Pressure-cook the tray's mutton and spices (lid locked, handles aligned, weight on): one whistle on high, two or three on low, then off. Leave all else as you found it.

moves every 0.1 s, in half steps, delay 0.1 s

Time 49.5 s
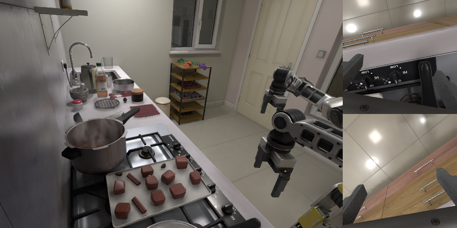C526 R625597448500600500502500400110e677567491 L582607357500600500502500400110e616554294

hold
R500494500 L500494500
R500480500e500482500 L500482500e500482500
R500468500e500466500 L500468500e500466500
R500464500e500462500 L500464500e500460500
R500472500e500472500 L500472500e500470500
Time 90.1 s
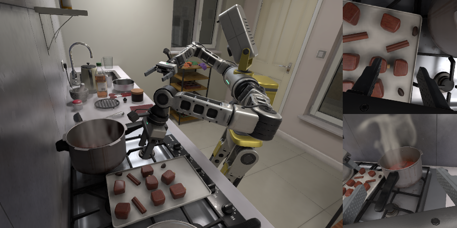C526 R480561477441527424421499561110e543537584 L487602373473596497466493594056e573561362

L606552451504496469500
L599548454504498471500
L578538465503498477500
L552524477501498485500
L524512489500498492500
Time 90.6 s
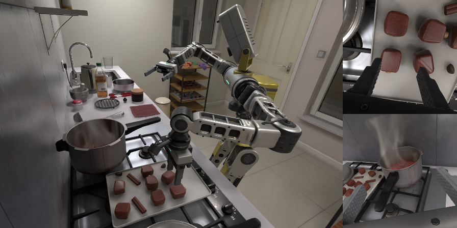C526 R480561477441527424421499561110e543537584 L511615361498600500463499593056e585567360

hold
hold
L500500500
L500502500500502500503
L500518500
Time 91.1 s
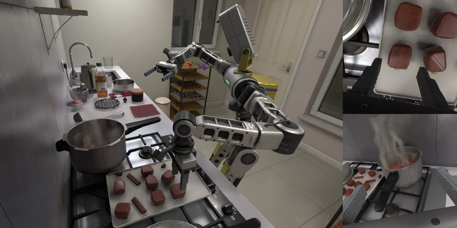C526 R480561477441527424421499561110e543537584 L513616360500600500462500593058e585567360

L500534500500504500500
L500546498
L500550500
L500546500
L500536500498502502497
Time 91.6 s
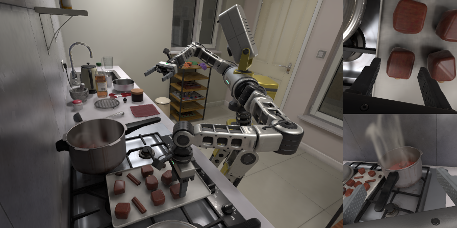C526 R480561477441527424421499561110e543537584 L513626360501600500465500593059e585567360

L500520500498502500496
L500506500500500500500
L500500500500498500497
hold
L500500500500500500497
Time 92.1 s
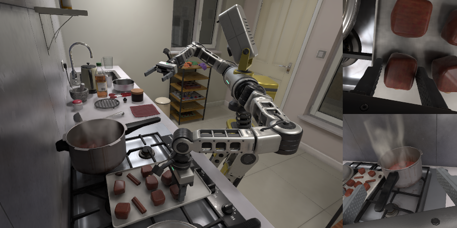C526 R480561477441527424421499561110e543537584 L513630360500600499465501594052e585567360

hold
L500500500500500500497
hold
L500500500500500500497
hold
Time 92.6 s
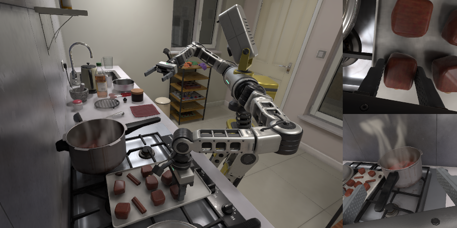C526 R480561477441527424421499561110e543537584 L513630360500600499465501594045e585567360

hold
hold
hold
L500478500
L495454503500500502500
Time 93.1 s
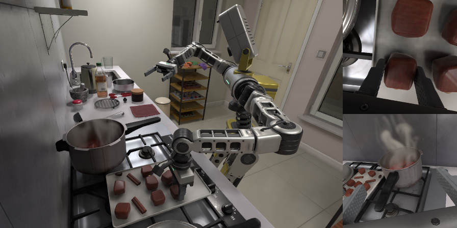C526 R480561477441527424421499561110e543537584 L513630360500600500465501594044e585567360

L476430513499500504500
L452416525497500507500
L426422536494500511500
L409436544493500514500e433466512
L404442547493500516500e428456519
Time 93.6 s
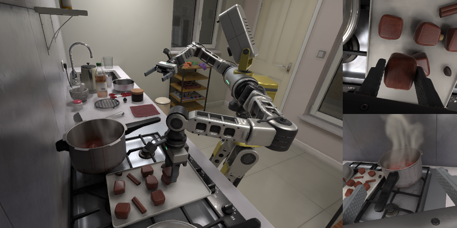C526 R480561477441527424421499561110e542537584 L501611366493600497465500594044e574562362

L404442547493500516500e431456523
L404440547494500518500e430466527
L402444550495500515500e427468534
L400450550493500516500e425464543
L398456550493500516500
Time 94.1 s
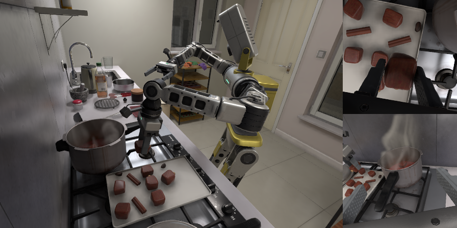C526 R480561477441527424421499561110e542537584 L475595380478597492465500594044e554551371

L395470553494500518500
L393484554494500518500
L391494554493500516500
L391500554493500516500
L397512553493500516500
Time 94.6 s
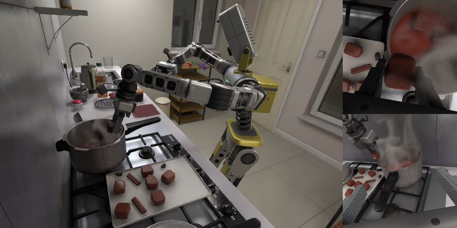C526 R480561477441527424421499561110e542537584 L446589396464592486465500593044e533548391

L409528544495500513500
L439552529496500509500
L468572513
L488584501498500502500
L498586498
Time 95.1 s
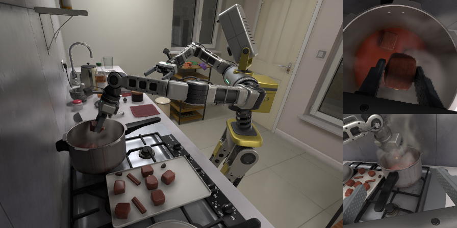C526 R480561477441527424421499561110e542537584 L429602405457589483464501593044e524556405

L500586498
L500584498
L500570500
L500552500500500500516
L502526500
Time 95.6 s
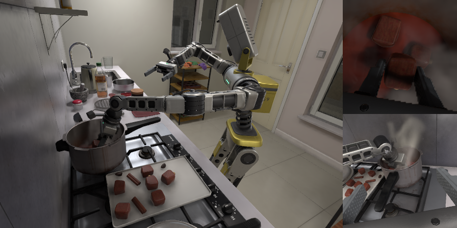C526 R480561477441527424421499561110e542537584 L429623405457589483464501593050e523566405

L502508500
L500500500
hold
hold
hold
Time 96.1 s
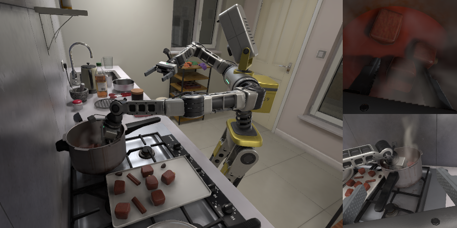C526 R480561477441527424421499561110e542537584 L429625405457589483464501593060e523566405

L500478500
L500452500
L502418500
L502394498
L505382497e508438500
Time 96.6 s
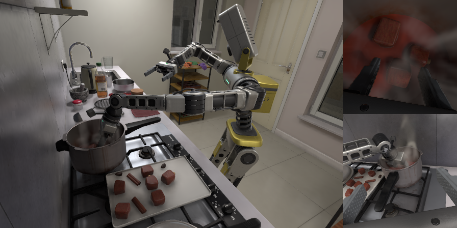C526 R480561477441527424421499561110e542537584 L429612405457588483464501593060e524558404

L517386494502500498500e513438495
L554414482503496495500e535454452
L589450467506490491500e558468418
L609480456508488488500e576484406
L616498457510490488500e579494412
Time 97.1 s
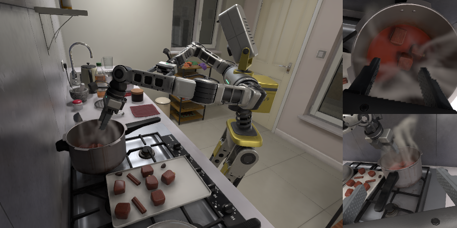C526 R480561477441527424421499561110e542537584 L443589400462591484460500592060e536547389

L618510457509488486500
L618518457509486486500
L614534457511484483500
L610550460514482481500
L605564463514482479500
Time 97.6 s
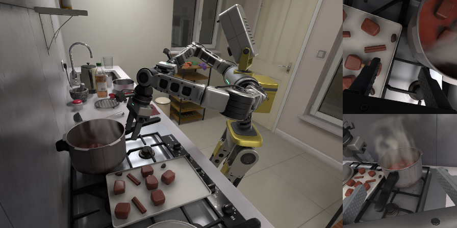C526 R480561477441527424421499561110e542537584 L474594387475596488449497586060e557552370

L603570466513480477500
L601572466515480476500
L596568469514482479500
L575552476511486483500
L548532484508490490500
